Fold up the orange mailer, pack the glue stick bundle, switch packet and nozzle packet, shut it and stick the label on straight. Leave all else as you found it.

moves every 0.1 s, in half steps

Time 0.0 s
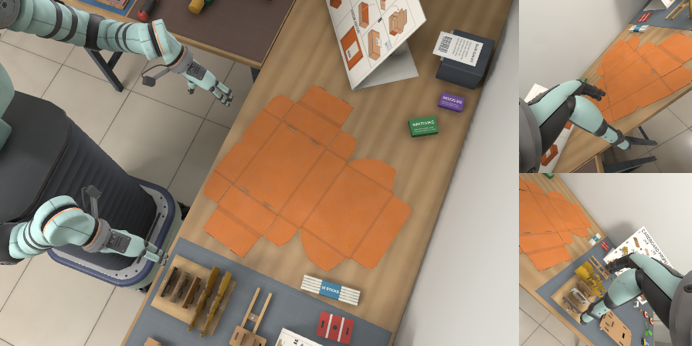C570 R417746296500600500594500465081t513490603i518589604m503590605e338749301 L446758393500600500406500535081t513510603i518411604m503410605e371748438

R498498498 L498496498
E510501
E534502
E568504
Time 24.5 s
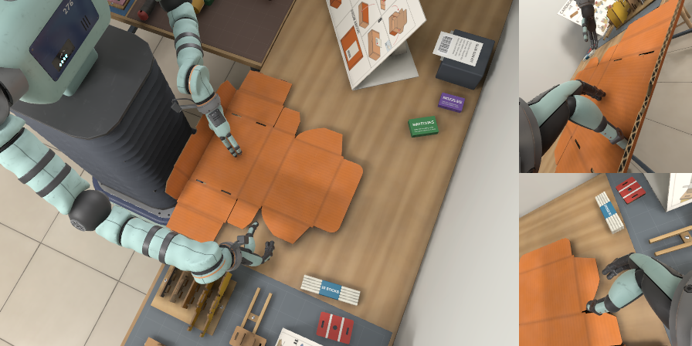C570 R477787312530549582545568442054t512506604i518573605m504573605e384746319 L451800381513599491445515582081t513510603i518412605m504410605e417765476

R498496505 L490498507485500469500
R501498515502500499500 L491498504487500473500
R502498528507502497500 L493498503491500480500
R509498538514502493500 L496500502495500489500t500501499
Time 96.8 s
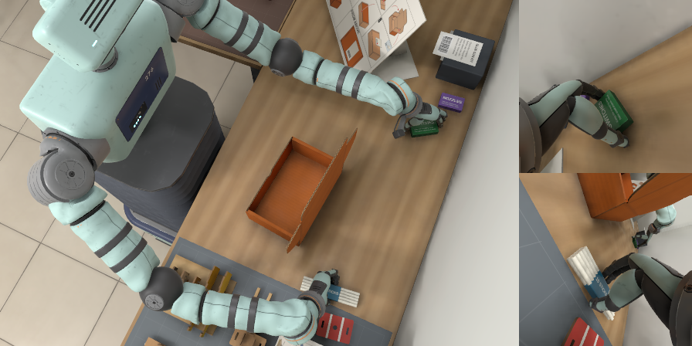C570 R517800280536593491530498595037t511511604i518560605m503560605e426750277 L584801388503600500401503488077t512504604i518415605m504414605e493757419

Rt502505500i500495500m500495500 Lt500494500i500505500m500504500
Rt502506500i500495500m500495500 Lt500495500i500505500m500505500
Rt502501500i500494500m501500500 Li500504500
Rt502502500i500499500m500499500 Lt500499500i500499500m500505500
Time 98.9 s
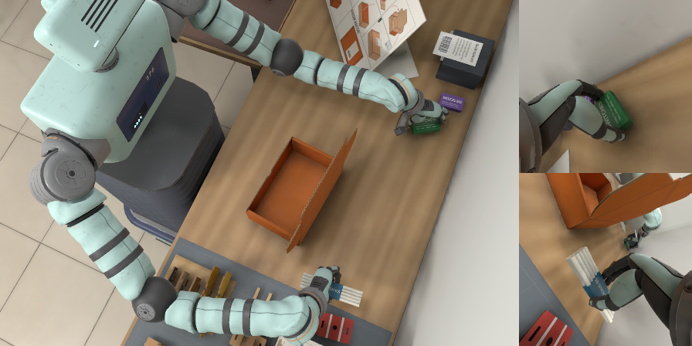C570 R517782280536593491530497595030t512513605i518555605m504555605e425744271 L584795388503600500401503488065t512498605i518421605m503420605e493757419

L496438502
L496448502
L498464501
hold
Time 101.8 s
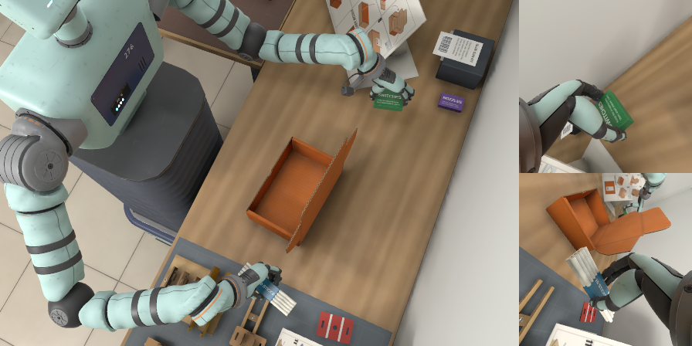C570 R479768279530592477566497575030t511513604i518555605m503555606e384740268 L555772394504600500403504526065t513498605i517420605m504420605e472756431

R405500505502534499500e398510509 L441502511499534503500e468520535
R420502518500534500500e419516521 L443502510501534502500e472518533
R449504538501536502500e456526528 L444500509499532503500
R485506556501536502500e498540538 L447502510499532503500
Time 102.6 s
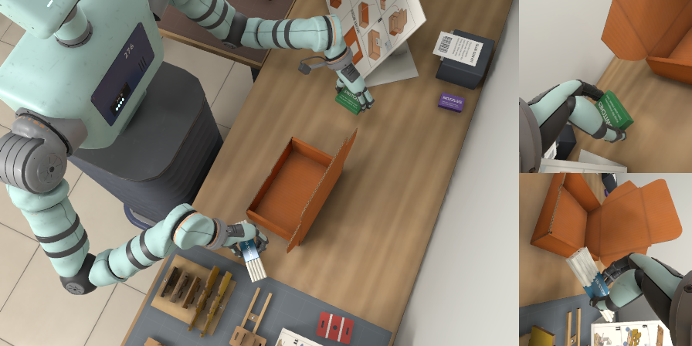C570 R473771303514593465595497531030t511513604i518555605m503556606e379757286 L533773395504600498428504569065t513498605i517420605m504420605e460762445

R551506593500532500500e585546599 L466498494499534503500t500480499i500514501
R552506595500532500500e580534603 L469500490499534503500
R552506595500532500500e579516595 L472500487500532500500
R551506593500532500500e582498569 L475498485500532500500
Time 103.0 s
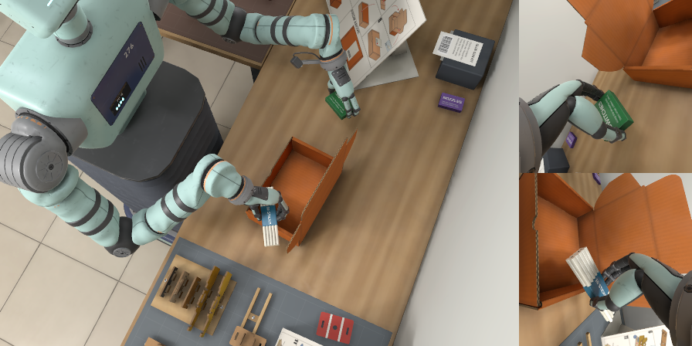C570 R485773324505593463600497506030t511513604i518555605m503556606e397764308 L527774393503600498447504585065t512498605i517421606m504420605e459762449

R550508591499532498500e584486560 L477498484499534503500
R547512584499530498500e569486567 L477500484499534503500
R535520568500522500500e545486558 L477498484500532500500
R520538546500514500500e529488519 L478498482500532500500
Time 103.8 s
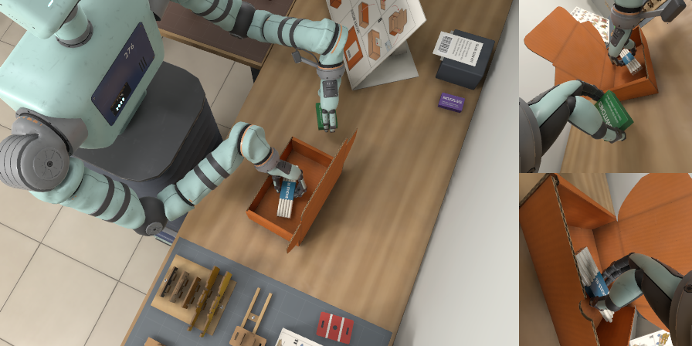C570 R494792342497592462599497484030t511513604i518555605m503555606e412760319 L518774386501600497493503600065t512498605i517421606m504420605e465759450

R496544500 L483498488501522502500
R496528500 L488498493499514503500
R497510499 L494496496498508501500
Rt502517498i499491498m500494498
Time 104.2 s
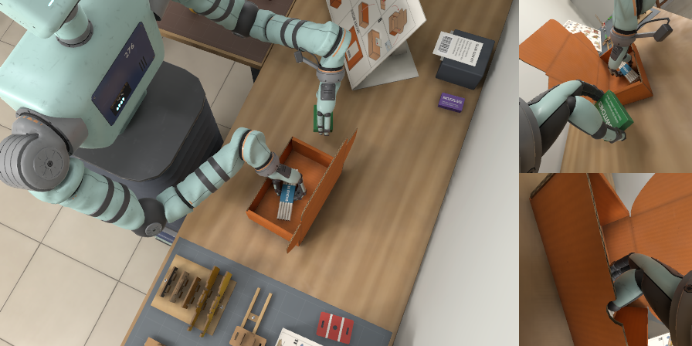C570 R494799342497592462599497484030t511513604i518555605m503555606e412761318 L516775384500600496505504600065t512498605i517421606m504420605e467758450

Rt502515498i499492498m500495498 L497496499
hold
hold
hold
L496496497
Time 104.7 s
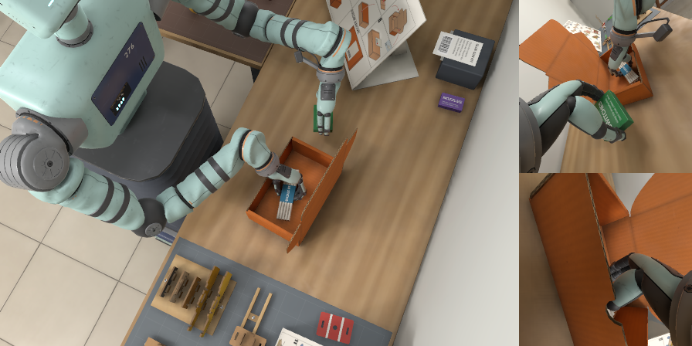C570 R494799342497593462599497484030t512513605i517556605m503556605e412761318 L516775384499600496505504600065t512498605i517421606m504420605e467758450

hold
hold
Rt500513498i500492498
Rt500505499i500497499m500498499
Rt500499500i500501500m500501500
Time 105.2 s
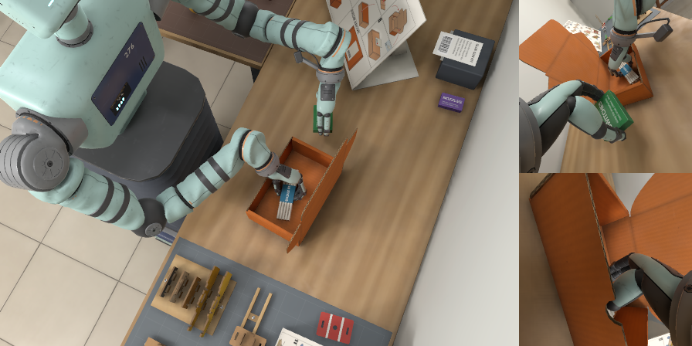C570 R494799342497593462599497484031t512512604i517556605m503556605e412761318 L516774384499600496505504600065t512498605i517421606m504420605e467758449

Rt500499500
Rt500499500i500502500m500502500
Rt500498500i500502500m500503500
Rt500496500i500505500m500505500
Rt501492500i500513500m500513500
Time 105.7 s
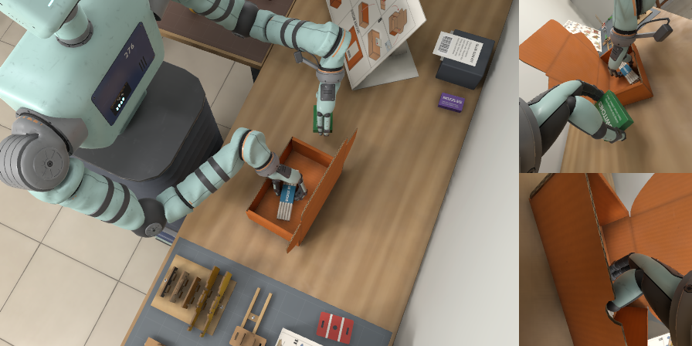C570 R494799342497593462599497484037t512509605i517559606m503559606e412761318 L516774384499600496505504600065t512498605i517421606m504420605e467758449

Rt501488500i500517500m500517500
Rt501491500i500515500m500515500
R497498499t500496500
Rt500502500
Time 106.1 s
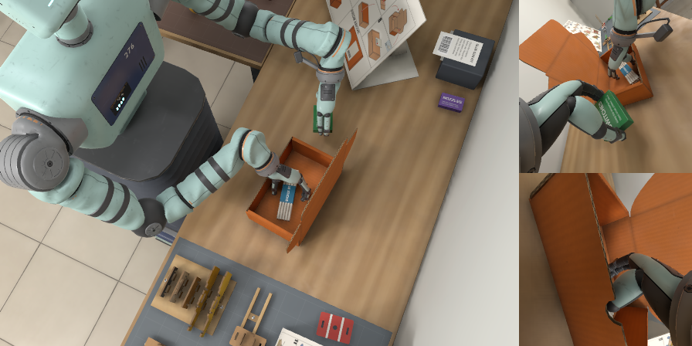C570 R494799342497593462599497484065t512499605i517576606m503576606e412761318 L516774384499600496505504600065t512498605i517421606m504420605e467758449

R497496499
R497482499
R497464499t500501500
R501438497
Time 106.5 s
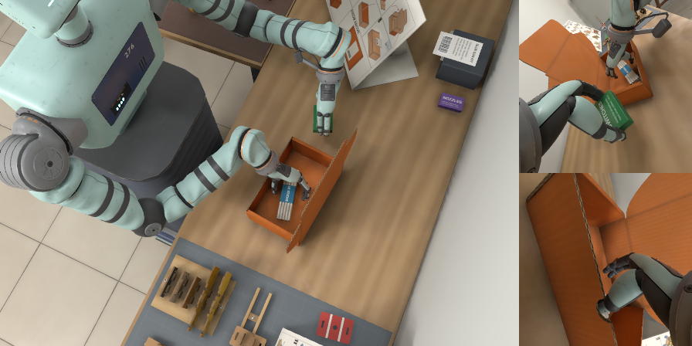C570 R494796342497593462599497484063t513501605i517577606m503577606e411761318 L516775384499600496505504600065t512498605i517421606m504420605e467758449

R503418496e513494509
R499418494500492500500e513492498
R494430487501484502500e504496485
R488446479501476502500e498496468
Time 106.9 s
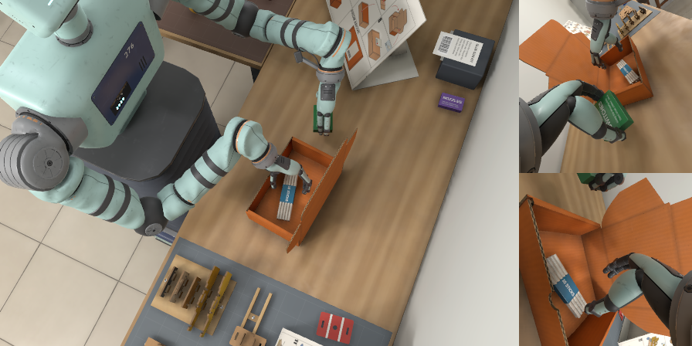C570 R494779341499593463599497490063t513502605i517577606m503577606e413760318 L516775384499600496505504600065t512498605i517421606m504420605e467758449

R483460477502468504500e496492444 L496496497
R480472476502466504500e497482424 L492496484502502499500
R479480475502466504500e492480424 L487496464502504499500
R479482475504466505500e488480433 L482498440500506500500
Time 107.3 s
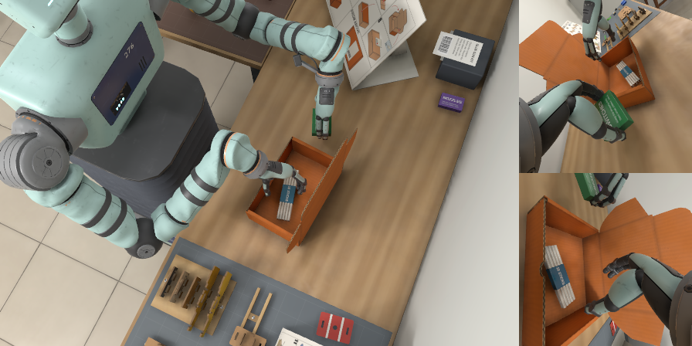C570 R490773336506593465599499516063t513502605i517577606m503577606e411757303 L515774380499600497507503600065t512498605i517421606m504420605e467758447

R479482475504464505500 L476498421500508500500
R479482475503464505500 L473498411499510498500e507502435
R478482477503466505500 L473498411499510498500e504500429
R480482476504466505500 L473498415500510500500e505496436
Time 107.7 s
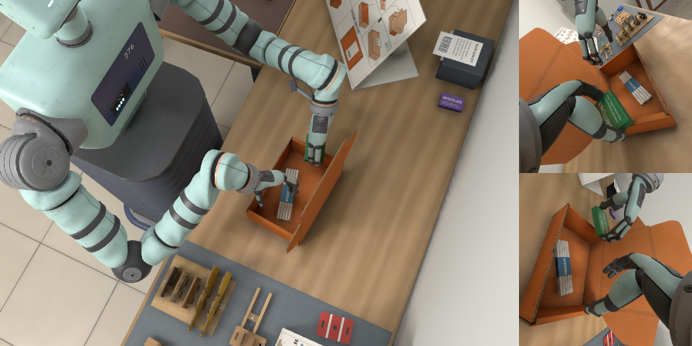C570 R486769331512594469591502542063t513502605i517577606m503577606e407753290 L510775362499600497514503599065t512498605i517421606m504420605e469758434

R480484476504464505500 L477502424498508501500e510490451
R479484475504464503500 L487520444497506499500e510490475
R480482476504466503500 L495542467e501496488
R481482478503466505500 L502560486e500500500
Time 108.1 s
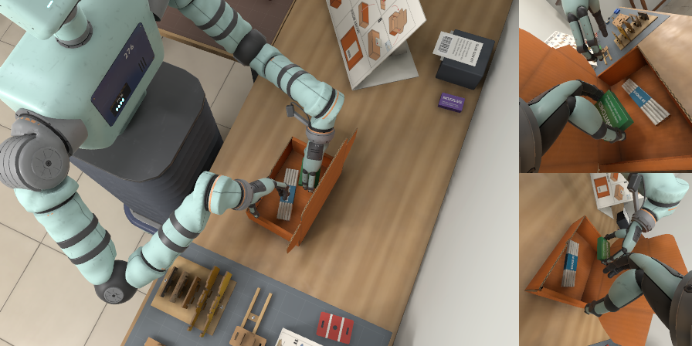C570 R482766325518595475576503565063t513502605i517577606m503577606e402746279 L507780348499600497518503598065t512498605i517421606m504420605e470757427

R481482478503464505500 L505570496e500502504
R480482476504464505500 L506566499
R482484476504466505500 L504556500e497502499
R482484476503466505500 L503540501e504498505
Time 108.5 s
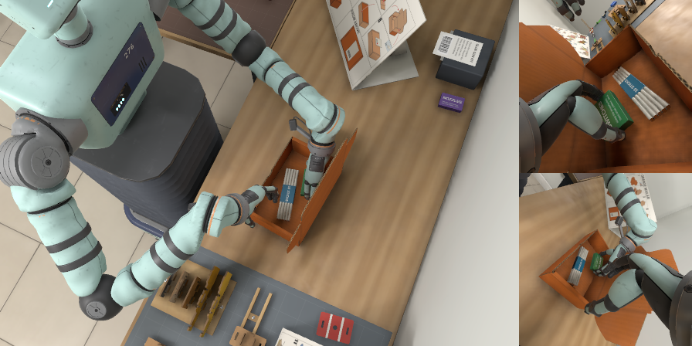C570 R478763320520596483556503583063t513502605i517577606m503577606e399739271 L508795347499600497518503598065t512498605i517421606m504420605e470757427

R480482476503466505500 L502526504e507496505
R481482478502466504500 L499514503e505498502
R481482478502464504500
R480482476503464505500
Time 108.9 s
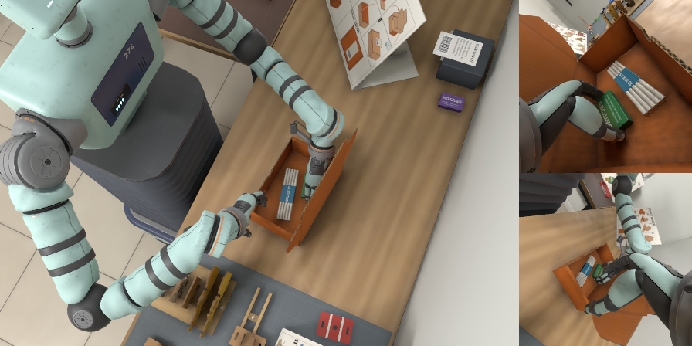C570 R474759315522597490532503595063t513502605i517577606m503577606e397733266 L508799347499600497518503598065t512498605i517421606m504420605e471757428

R482482476504466505500 L499496503
R483484477504466505500
R482484480503466505500
R485484483502470504500
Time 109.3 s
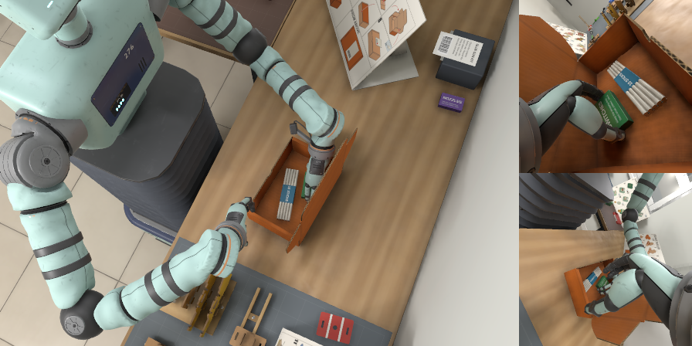C570 R470756311520598497509501600063t513502605i517577606m503577606e397728262 L508799347499600497518503598065t512498605i517421606m504420605e471757428

R489486485501478502500
R492492493501488502500
hold
hold
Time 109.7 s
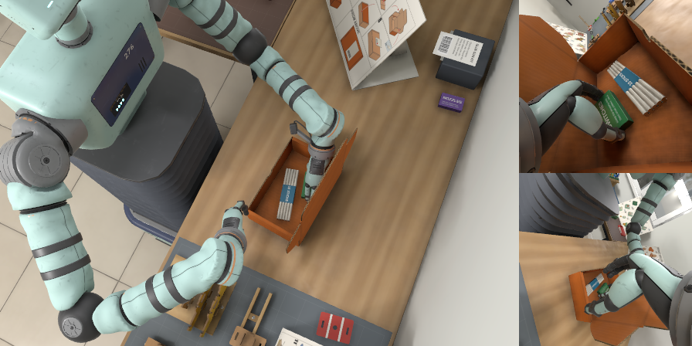C570 R468755308519598501495500600063t513502605i517577606m503577606e397726261 L508799347499600497518503598065t512498605i517421606m504420605e471757428

hold
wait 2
L502496504
hold
Li500514501m499507500
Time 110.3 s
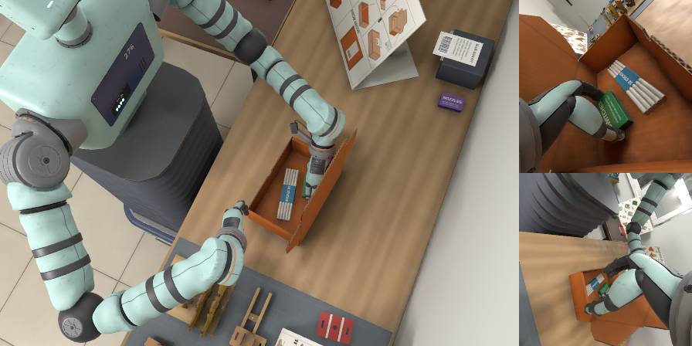C570 R468755308519598501495500600063t513502605i517577606m503577606e397726261 L509799347499600497518504598065t512498605i517421606m504420605e471757428

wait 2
Lt500488500i500509501m500504500
Lt500498500i500501500m500501500
Lt500501500i500499500m501499500
Lt500501500i500498500m500498500
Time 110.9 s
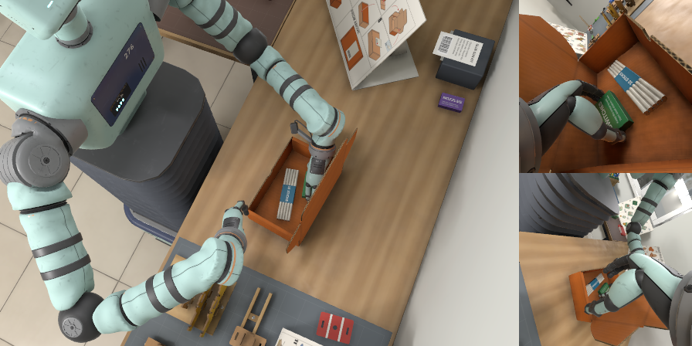C570 R468755308519598501495500600063t513502605i517577606m503577606e397726261 L509799347499600497518503598068t512500604i518419605m504419605e471757428

Lt500501500i500498500m500497500
Lt500502500i500498500m500497500
Lt500507500i500495500m500495500
hold
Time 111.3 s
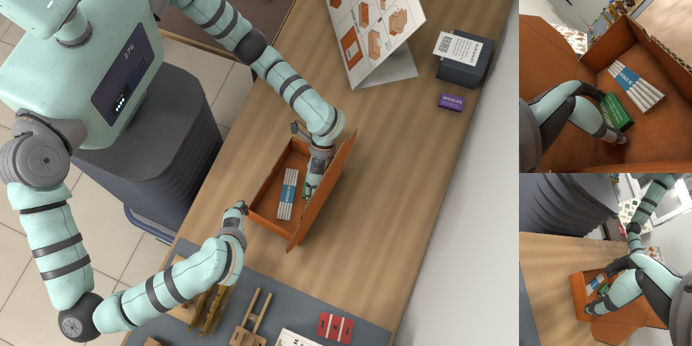C570 R468755308519598501495500600063t513502605i517577606m503577606e397726261 L509799347499600497518503598077t512504605i518415605m504415606e471757428

Lm500498500
Lt501501500i500501500
L498490501i500501500
L496472502
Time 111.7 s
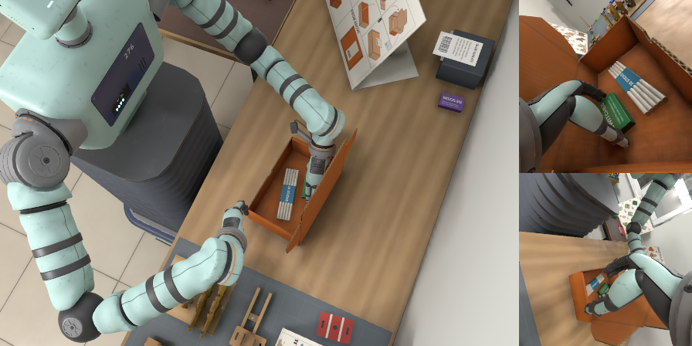C570 R468755308519598501495500600063t513502605i517577606m503577606e397726261 L509798347499600497518504598080t513507604i518415605m504414606e471757428

L495450504
L490424507
L489414514500498500500
L493424523501490502500
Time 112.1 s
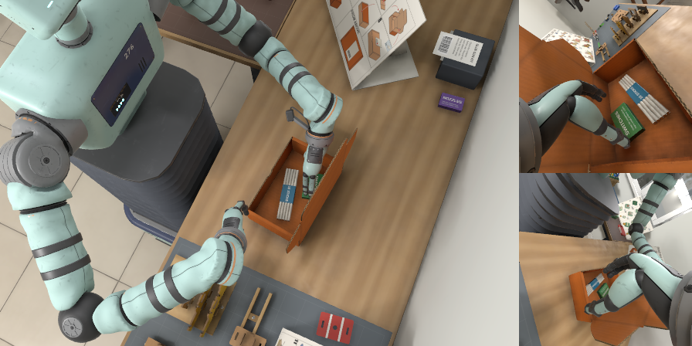C570 R468755308519598501495500600063t513502605i517577606m503577606e397726261 L507782350500600497516503599080t513507604i518414605m504414606e474755432

L501442535499480503500e504498527
L510464544499472503500
L514480549499466503500
L518488551499464503500
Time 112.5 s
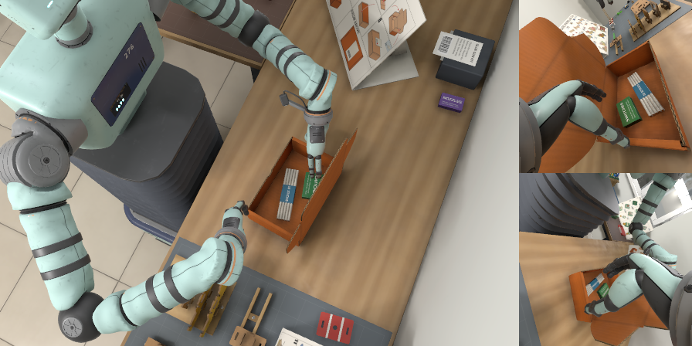C570 R468755308519598501495500600063t513502605i517577606m503577606e397726261 L510775359499600496493504600080t513507604i518414605m504414606e473755440

L518490551499464503500
L518492551499464503500
L518492551499464503500e477510526
L517492550499464503500
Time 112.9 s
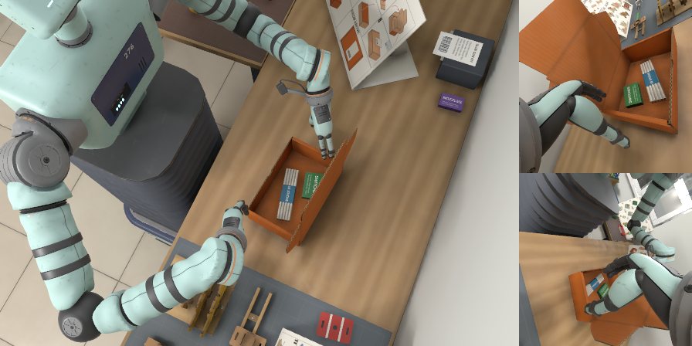C570 R468755308519598501495500600063t513502605i517577606m503577606e397726261 L514774370498600494466505594080t513507604i518414605m504414606e468757448

L517492550501464502500
L517492550501464502500
L519492549501464502500
L519492549500464500500
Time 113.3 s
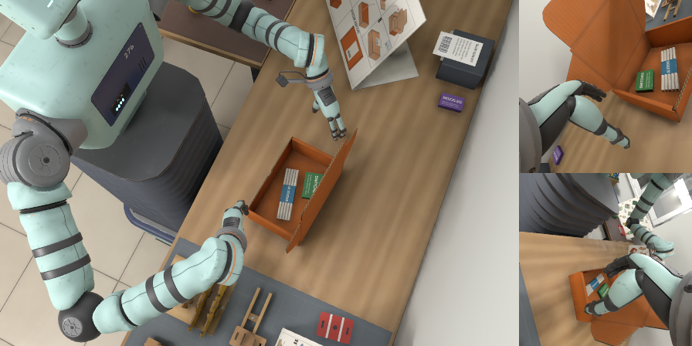C570 R468755308519598501495500600063t513502605i517577606m503577606e397726261 L518773381498600494441504581080t513507604i518414605m504414606e464758454

L520492546498464501500
L522492541498462501500e482508500
L524494535498462501500
L525494528498464501500
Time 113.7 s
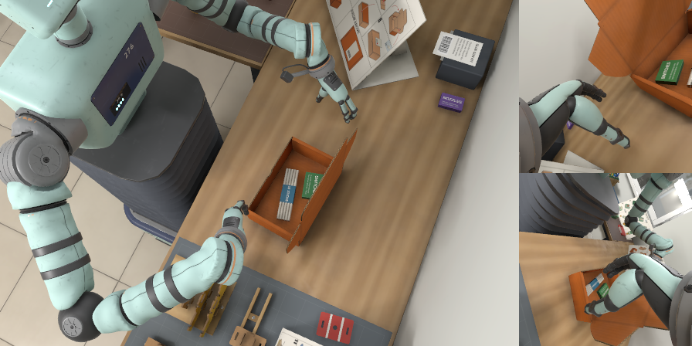C570 R468755308519598501495500600063t513502605i517577606m503577606e397726261 L524772389499600491421504561080t513507604i518414605m504414606e460760455

L526494523496464502500
L529496519496464502500
L532496516496464500500
L532496511496464500500
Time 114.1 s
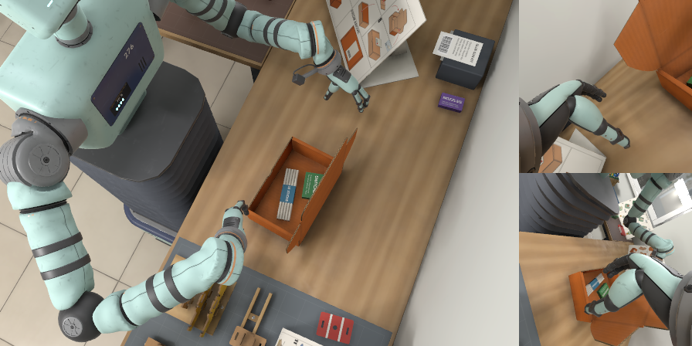C570 R469755308519598501495500600063t513502605i517577606m503577606e397726261 L531771393500599488407505537080t513507604i518414605m504414606e459761452

L534496506496464500500
L535496503496464500500
L535496503495464498500
L537498502495464498500
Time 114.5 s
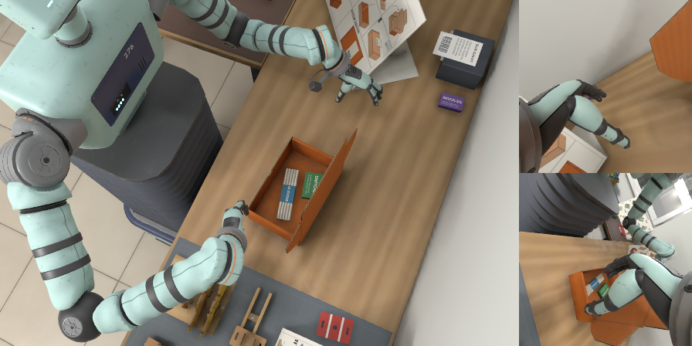C570 R469755308519598501495500600063t513502605i517577606m503577606e397726261 L539771394504599484401505510080t513507604i518414605m504414606e461762445

L536498501493464499500
L536496501493464499500
L537496502495464498500
L537498504495464498500
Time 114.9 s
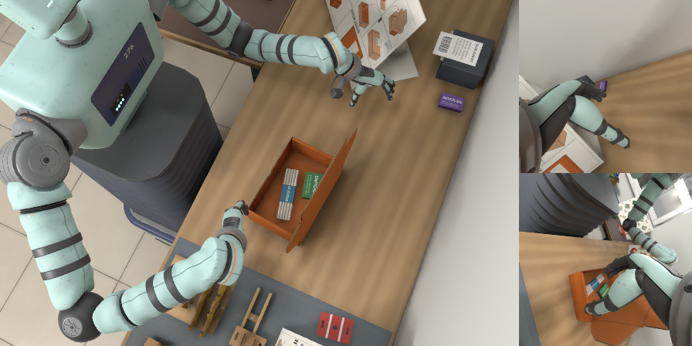C570 R468755308519598501495500600063t513502605i517577606m503577606e397726261 L548771394509598481402505482080t513507604i518414605m504414606e463761436

L537500504495464498500e523488474
L537502504495464498500e527486483
L539502508494464496500e530484488
L541502511493466495500e527482483
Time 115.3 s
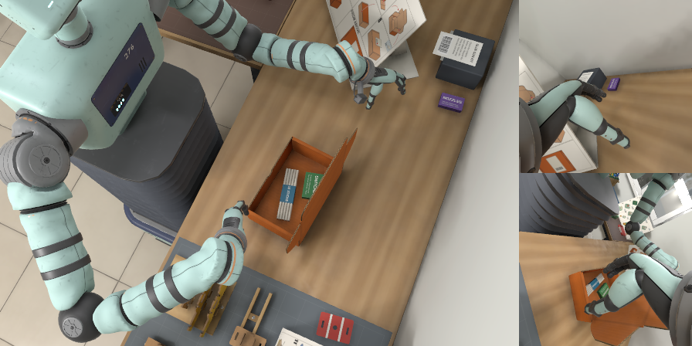C570 R469755308519598501495500600063t513502605i517577606m503577606e397726261 L557772395515597479410505456080t513507604i518414605m504414606e469758432

L542502513493466495500e525482477
L542506513493464495500e526480475
L543508515493464495500
L545508516492466493500
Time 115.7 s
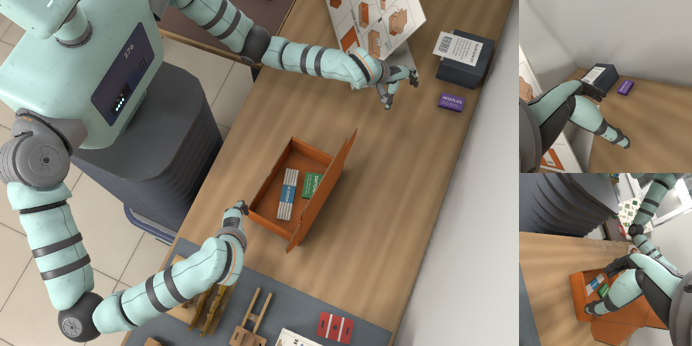C570 R468755308519598501495500600063t513502605i517577606m503577606e397726261 L567774398524595479426504433080t513507604i518414605m504414606e474754427

L546510518494466492500
L545510521494464492500
L542508518492466493500
L534504515495474494500
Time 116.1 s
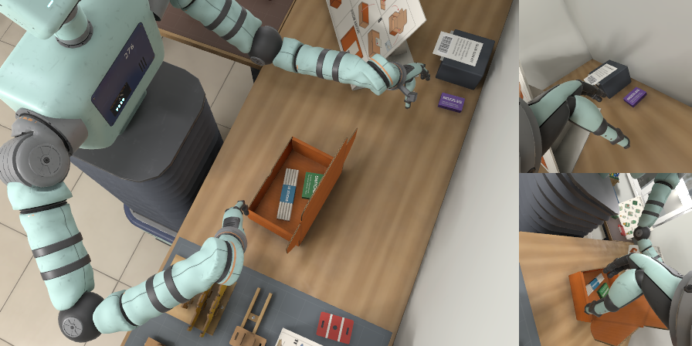C570 R469755308519598501495500600063t513502605i517577606m503577606e397726261 L576777402533592481443504418080t513507604i518414605m504414606e481748422

L521502512497482495500
hold
L501496502
hold
hold
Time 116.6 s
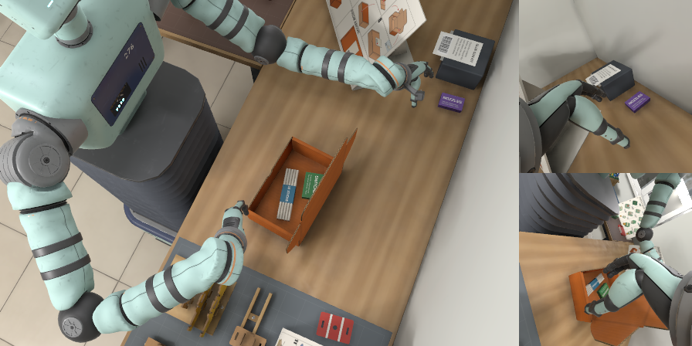C570 R468755308519598501495500600063t513502605i517577606m503577606e397726261 L580777403537591483450504413080t513507604i518414605m504414606e483745421

hold
L497498504 B500500499
L497498508 B500500498
L498496510500498500500 B500500496
L497496512 B500501495
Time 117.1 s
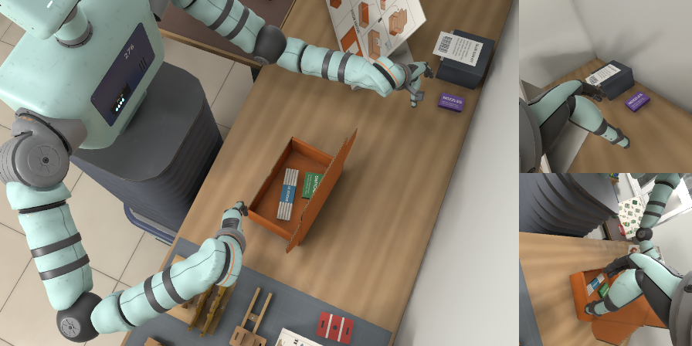C570 R468755308519598501496500600063t513502605i517577606m503577606e396726261 L580778403537592483450504413080t513507604i518414605m504414606e483746420

L497496517500496500500 B499501494
L497498521 B499501492
L495496522499496498500 B499501491
L497496524499496498500 B499501490
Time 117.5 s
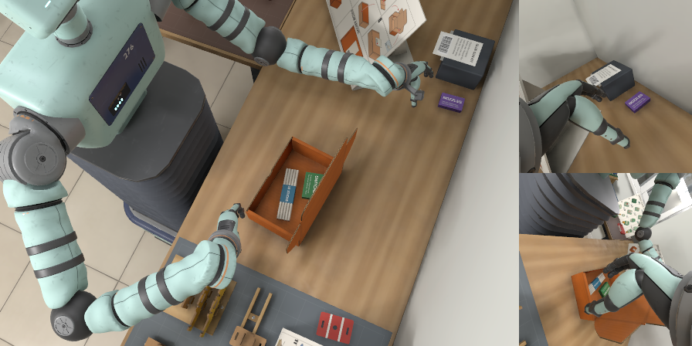C570 R466755307519598501498500600063t513502605i517577606m503577606e394726262 L580777403537591483451504413080t513507604i518414605m504414606e483747421

L496498527500496500500 B499501489
L495498530500494500500 B499501487
L496496534500494500500 B499502486
L495496537500494500500 B499502485
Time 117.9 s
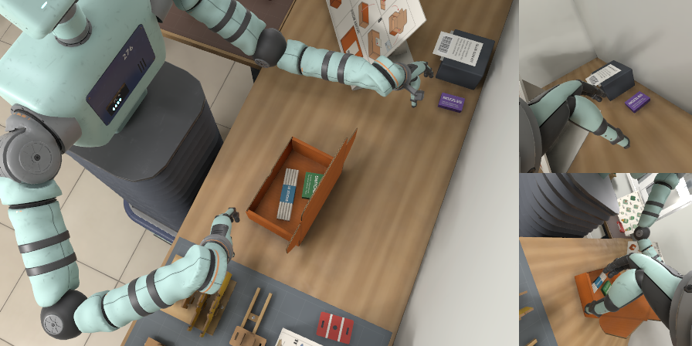C570 R462755304519598500502500600063t513502605i517577606m503577606e389726263 L580777403537591483450504413080t513507604i518414605m504414606e483748421

L497498539500494500500e500504521 B499502484
L495498540500494500500e501504522 B498502483
L495498543500492500500 B498502483
L494496544500492500500 B499502482
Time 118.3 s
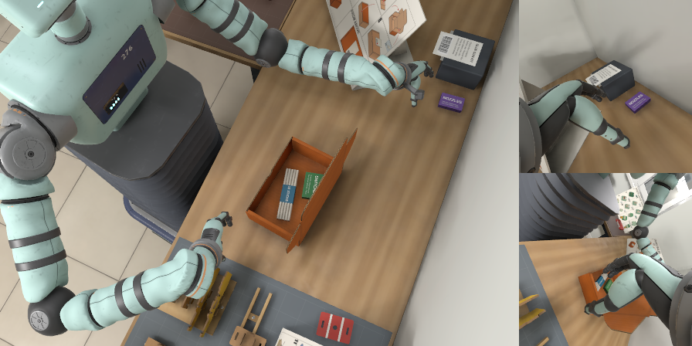C570 R458755302519598499507500600063t513502605i517577606m503577606e382726264 L580777404537591483451504413080t513507604i518414605m504414606e484750422

L493498545500492500500 B499502480
L495498547500492500500 B498502479
L495496549500492500500 B498502479
L492496552500490500500 B498502479
